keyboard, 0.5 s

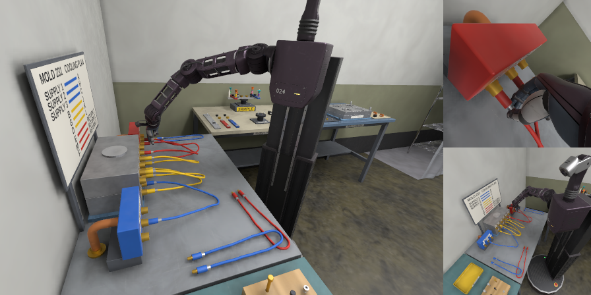R -343 493 1021, 10 99 -7, -49 11 87, 5, tips 12 28 105, 19 46 105, 7 45 105, -8 36 47, -18 35 42. Base. Camera 572, 3 44 90, 100 -7 0

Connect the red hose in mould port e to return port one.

> d13 f2 w8 i1 l1 z21 thumb -2 -36 12 index 2 24 5 middle 2 27 7 ring 1 -2 8 little 0 -1 5 B 1 0 0.2
